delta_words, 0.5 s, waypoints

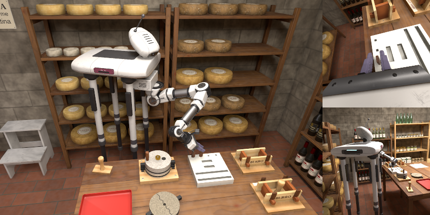R 261 851 988, 76 64 10, 13 0 -99, 22. Base. Camera 951, 1 50 87, 100 -1 0

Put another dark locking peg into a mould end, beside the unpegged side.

R left 1 down 19 near 1 tipaway 0 close 22 B500500500
